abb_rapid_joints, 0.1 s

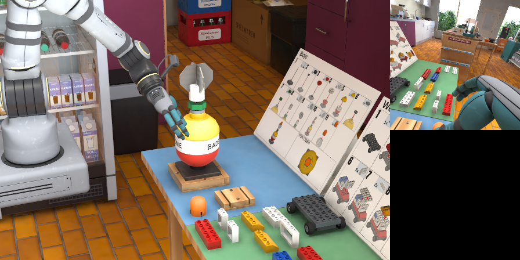R joints 97 8 98 138 -75 57 172, 403 -137 210, 52 -18 -84, -30 -95 2, 58, tips 13 4 105, 17 75 106, 4 75 105. Torso joints 517. Base. Camera -53 -1454 805, 32 86 -40, 94 -35 -1
MoveAbsJ [96.5,8.2,98.4,137.8,-74.6,57.0,171.6], vmax, fine, tool0;
g_MoveTo 58.1;
Set_thumb [13.1,4.0,105.0];
Set_index [17.4,74.8,105.5];
Set_middle [4.0,74.7,105.4];
Set_torso [517.1];
Set_base [0.0,0.0,0.0];

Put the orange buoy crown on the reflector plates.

MoveAbsJ [117.7,-21.0,113.7,138.1,-58.7,32.8,172.4], vmax, fine, tool0;
Set_thumb [13.2,4.1,105.0];
Set_index [17.3,75.1,105.4];
Set_middle [4.0,74.8,105.5];
Set_base [0.2,0.1,0.0];
